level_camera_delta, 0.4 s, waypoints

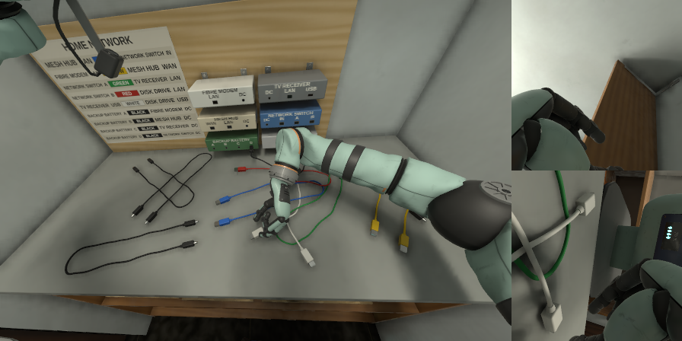R -23 370 192, -70 68 -20, 28 0 -96, 16, tips 13 20 105, 13 59 105, 5 36 62. L -75 -85 292, 39 -21 90, -79 42 44, 16, tips 13 -19 104, 13 -59 105, 5 -36 62. Base. Head 17 27. Camera 415, -6 70 71, 100 9 0

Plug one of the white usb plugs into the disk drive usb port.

R499498503502484496500t500500500i500500500m500500500 L499500500500500500499t500500500i500500500m500500500 B500500500
